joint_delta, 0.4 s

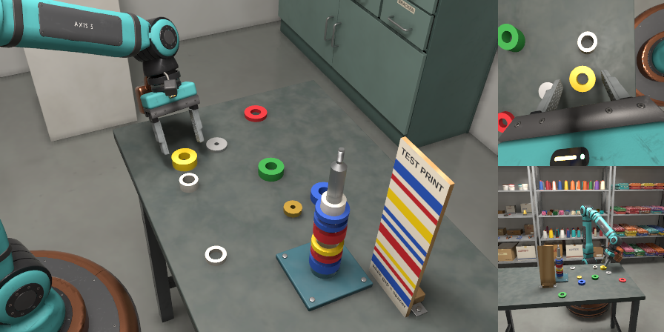R joints -16 -11 129 -27 72 -64, 484 20 56, 0 -45 -89, -100 0 0, 73. Camera 119 -851 812, 39 64 -66, 85 -52 1

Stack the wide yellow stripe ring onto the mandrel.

R503501500502498497500
